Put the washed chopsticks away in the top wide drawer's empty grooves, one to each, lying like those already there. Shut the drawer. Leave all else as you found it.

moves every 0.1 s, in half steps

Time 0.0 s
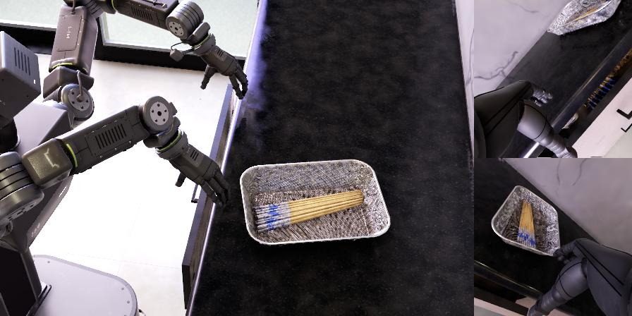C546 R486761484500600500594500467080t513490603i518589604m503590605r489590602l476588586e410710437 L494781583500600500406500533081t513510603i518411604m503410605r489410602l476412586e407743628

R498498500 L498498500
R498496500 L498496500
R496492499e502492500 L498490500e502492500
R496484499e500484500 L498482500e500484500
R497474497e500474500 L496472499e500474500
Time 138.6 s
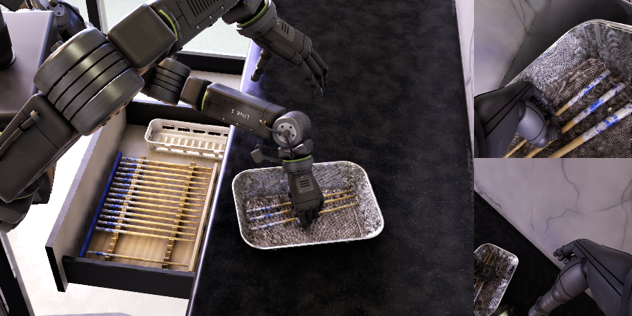C546 R521676466499600500599501488080t513490603i518589604m503590605r489590602l476588586e459627403 L536792489500600501468499595000t514468591i515454592m506464562r492466555l482467550e463739542

L497500500m500500497
L497492500t502495498i501505497r500500497
L497480500i501505498m500500497l501500498
L497468500
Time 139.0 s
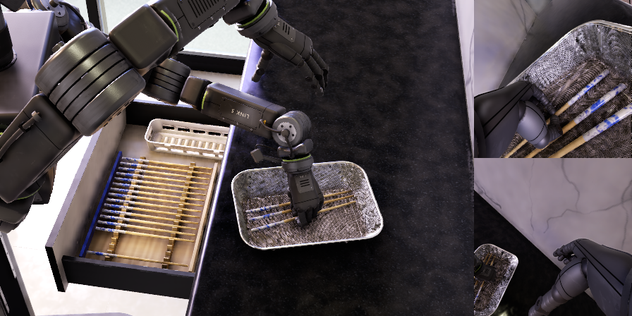C546 R522676466499600500599501488080t513490603i518589604m503590605r489590602l476588586e459627403 L535791489500600500468500595000t514468590i516454592m506464559r492466553l482467548e463739542

L497456500m500500497r500500498l501499498
L498448499
L498454499m500500497r500500498l500500498
L498470499
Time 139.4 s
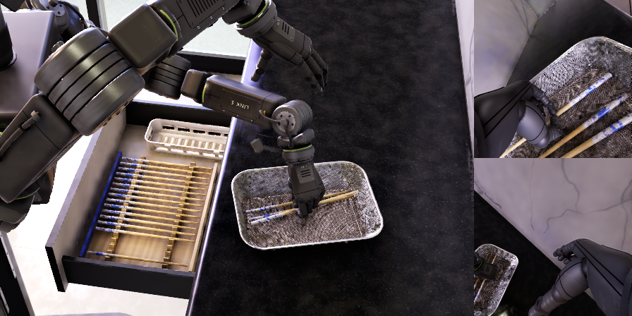C546 R521676466499600500599501488080t513490603i518589604m503590605r489590602l476588586e459627403 L535783489500600500468500595000t515468590i516454592m506464556r492466551l483467545e464737545

Lm500500498r500500498l500500498
hold
hold
L492474501m500499499r500499499l500499500
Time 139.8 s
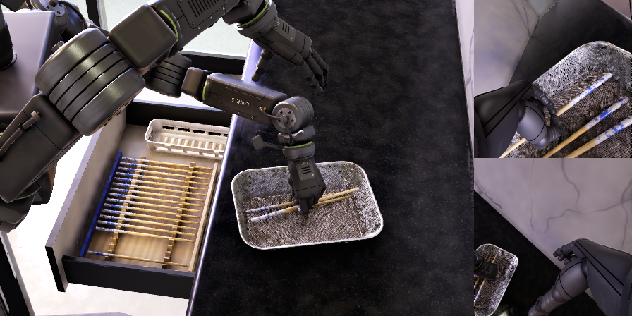C546 R522676466499600500599501488080t513490603i518589604m503590605r489590602l476588586e459627403 L535782489500600500468500595000t515468590i516454592m506464554r492466549l482467544e464736545

L483448502
L463426510498504499500e493480550
L436424515498508499500e482476571
L402446524497512500500r499499499l500499499
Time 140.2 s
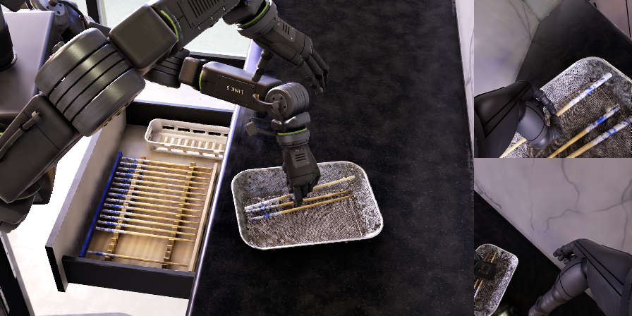C546 R522676466499600500599501488080t513490603i518589604m503590605r489590602l476588586e459627403 L531772491501600500469500595000t515468590i516454592m506463553r492465548l482466544e462734552

L373472530496516502500
L355492537494518501500
L350500538494520501500
L348502536494520501500
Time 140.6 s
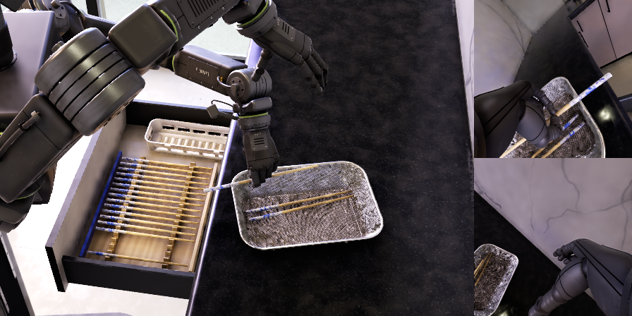C546 R522676466499600500599501488080t513490603i518589604m503590605r489590602l476588586e459627403 L508768496502600497478503598000t515468590i516454592m506463553r491465547l482465543e449734568

L348504536496520502500
L348504536496520502500
L350504538496520502500
L351508536494520501500
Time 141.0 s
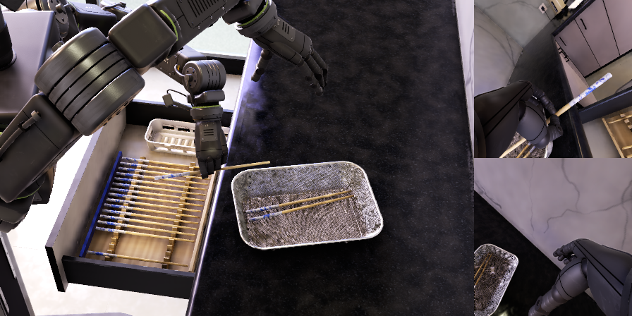C546 R522676466499600500599501488080t513490603i518589604m503590605r489590602l476588586e459627403 L483769503501600495489505599000t515468590i516454592m506463553r491465547l482465543e432730582

L356518535494520501500
L364538531494520501500
L376560529496520502500
L395588524496520502500
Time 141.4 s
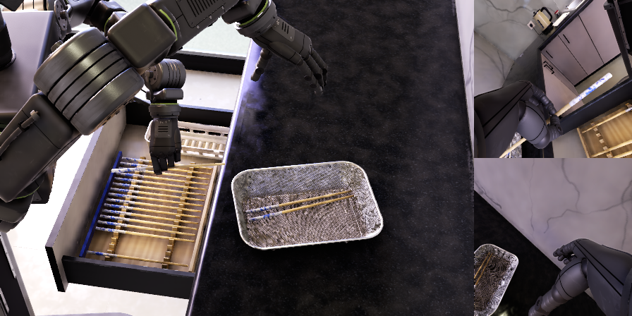C546 R521676466499600500599501488080t513490603i518589604m503590605r489590602l476588586e459627403 L460774508501600491501509600000t515468590i516454592m506463553r491465547l482465543e416720591

L416610519496518502500
L438628513496514502500
L453638510499510502500
L464644508499508502500
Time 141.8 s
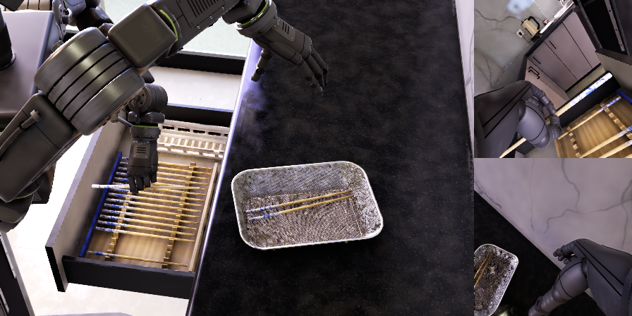C546 R522676466499600500599501488080t513490603i518589604m503590605r489590602l476588586e459627403 L448795511499599489510511599000t515468590i516454592m506463553r491465547l482465543e410723590

L470644507500508500500
L476632505
L478614503501506498500
L483588502
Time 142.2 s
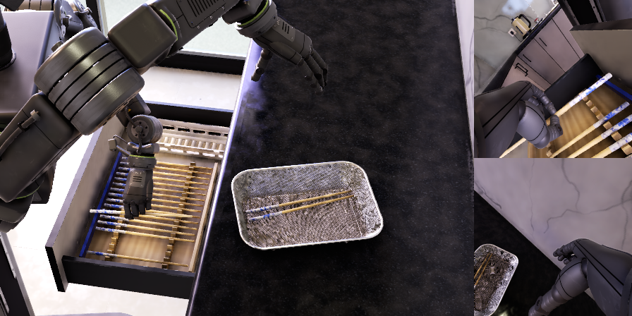C546 R522676466499600500599501488080t513490603i518589604m503590605r489590602l476588586e459627403 L444818512498599488513512598000t515468590i516454592m506463553r491465547l482465543e408735583

L488566503500504500500
L494538501
hold
L498502499
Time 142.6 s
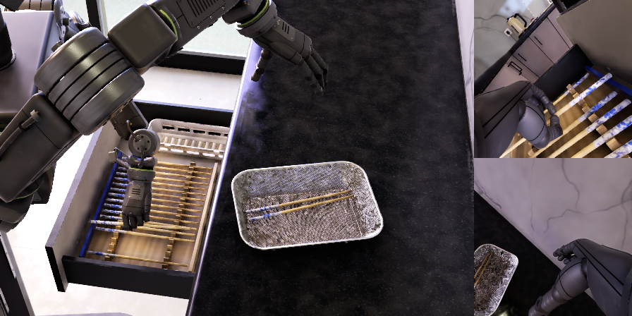C546 R522676466499600500599501488080t513490603i518589604m503590605r489590602l476588586e459627403 L442827513498599487515513598000t515468590i516454592m506463553r491465547l482465543e408739579

hold
hold
L499508482502500501500
L500516463501500506500
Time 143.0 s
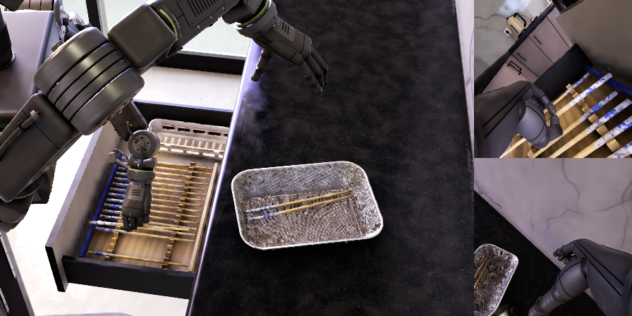C546 R521676466499600500599501488080t513490603i518589604m503590605r489590602l476588586e459627403 L442828512498599488515512598000t515468590i516454592m506463553r491465547l482465543e408739579

L501522448501502508500
L499524447503502510500
L501524451502502507500
L498524459502500507500
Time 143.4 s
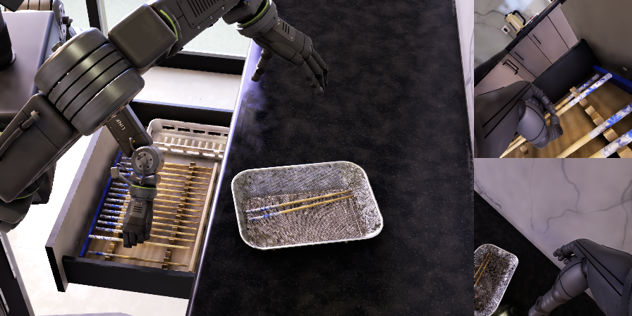C546 R522676466499600500599501488080t513490603i518589604m503590605r489590602l476588586e459627403 L442832503492599489515512598000t515468590i516454592m506463553r491465547l482465543e411746572

L499522472
L499520484500500503500
L499522494
L500520497
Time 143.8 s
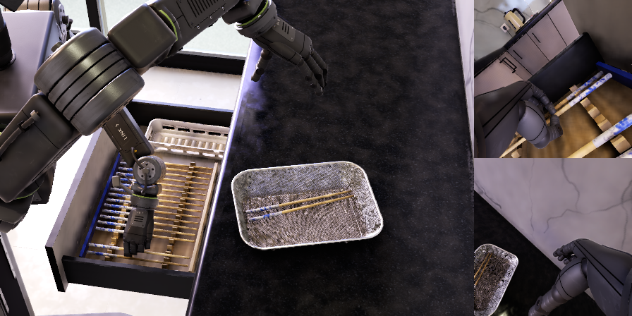C546 R522676466499600500599501488080t513490603i518589604m503590605r489590602l476588586e459627403 L442836501490599489515512598000t515468590i516454592m506463553r491465547l482465543e412749568

L498514499
hold
hold
hold
L498504499t500498499i500502499
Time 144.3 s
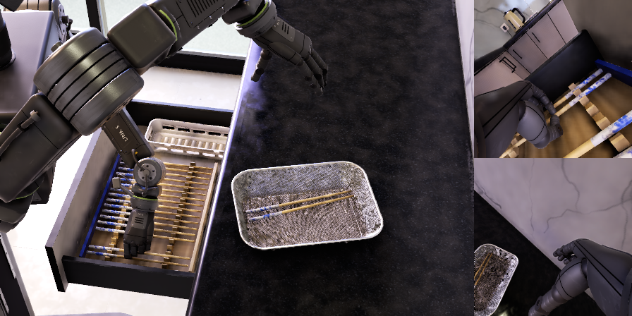C546 R521676466499600500599501488080t513490603i518589604m503590605r489590602l476588586e459627403 L442837501490599489515512598000t515468590i516455592m506463553r491465547l482465543e412750567

Lt499500500i500499500
Lt500501500
L498498499t500502500i500498500
L499484502t501503500i500497501
